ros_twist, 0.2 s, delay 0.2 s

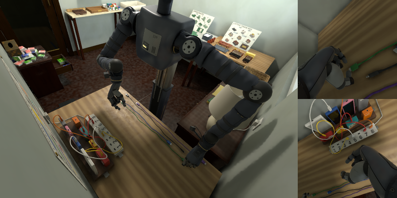R 394 79 240, -6 80 -60, 56 -47 -68, 15, tips 15 26 124, 15 68 126, 6 44 74, -10 40 66, -21 39 59. L 257 516 24, 0 0 -100, -100 3 0, 13, tips 17 -27 107, 18 -66 108, 6 -43 74, -10 -40 66, -21 -39 60. Base. Camera 708 497 856, -56 -42 -72, -69 71 12

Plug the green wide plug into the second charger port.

right_twist: {linear: {x: 0.000, y: 0.000, z: 0.000}, angular: {x: 0.00, y: 0.00, z: 0.00}}
right_gripper: {position: 0.014}
right_thumb: {thumb_x: 0.000, thumb_y: 0.000, thumb_z: 0.000}
right_index: {index_x: 0.000, index_y: 0.000, index_z: 0.000}
right_middle: {middle_x: 0.000, middle_y: 0.000, middle_z: 0.000}
right_ring: {ring_x: 0.000, ring_y: 0.000, ring_z: 0.000}
right_little: {little_x: 0.000, little_y: 0.000, little_z: 0.000}
left_twist: {linear: {x: -0.003, y: -0.005, z: -0.046}, angular: {x: 0.02, y: 0.03, z: 0.00}}
left_gripper: {position: 0.013}
left_thumb: {thumb_x: 0.000, thumb_y: 0.000, thumb_z: 0.000}
left_index: {index_x: 0.000, index_y: 0.000, index_z: 0.000}
left_middle: {middle_x: 0.000, middle_y: 0.000, middle_z: 0.000}
left_ring: {ring_x: 0.000, ring_y: 0.000, ring_z: 0.000}
left_little: {little_x: 0.000, little_y: 0.000, little_z: 0.000}
cmd_vel: {linear: {x: 0.000, y: 0.000}, angular: {z: 0.00}}
